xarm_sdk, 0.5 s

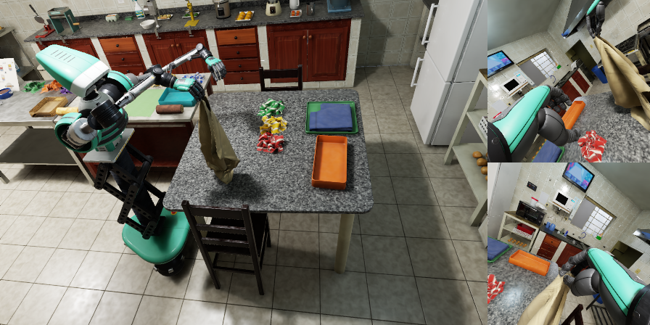R 563 55 1323, 48 8 -87, 87 -21 46, 0, tips 16 48 121, 29 54 125, 4 54 125, -13 50 121, -28 51 109. L 559 403 1226, 33 -38 -86, -57 65 -51, 49, tips 15 -15 124, 21 -79 125, 4 -79 125, -13 -80 122, -27 -82 109. Base. Camera 1069 -1245 2109, -19 71 -68, 98 14 -13
right.set_servo_cartesian([562.8, 54.7, 1323.0, 152.5, -9.9, 81.7])
right.set_gripper_position(0)
right.move_thumb(16.2, 47.6, 121.3)
right.move_index(28.9, 53.5, 124.8)
right.move_middle(4.3, 54.3, 124.7)
right.move_ring(-12.5, 49.6, 121.5)
right.move_little(-27.9, 51.5, 109.4)
left.set_servo_cartesian([558.8, 403.1, 1225.7, -149.7, -0.3, -139.1])
left.set_gripper_position(435)
left.move_thumb(15.2, -14.7, 124.5)
left.move_index(21.4, -79.0, 125.1)
left.move_middle(3.7, -78.7, 125.2)
left.move_ring(-12.8, -79.7, 121.6)
left.move_little(-27.3, -81.9, 109.1)
base.move(0.0, 0.0, 0.0)

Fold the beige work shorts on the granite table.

right.set_servo_cartesian([561.3, 50.4, 1353.0, 156.0, -13.7, 70.5])
right.move_thumb(20.5, 75.5, 104.3)
right.move_index(19.2, 36.2, 115.9)
right.move_middle(4.8, 44.3, 120.1)
right.move_ring(-12.6, 49.5, 121.5)
right.move_little(-27.8, 51.4, 109.4)
left.set_servo_cartesian([545.7, 382.1, 1206.6, -152.4, -12.5, -132.0])
left.set_gripper_position(451)
left.move_thumb(15.2, -13.7, 124.5)
left.move_index(21.4, -80.0, 125.1)
left.move_middle(3.7, -79.7, 125.2)
left.move_ring(-12.8, -80.7, 121.6)
left.move_little(-27.3, -82.1, 109.1)
base.move(0.1, -0.1, 0.0)
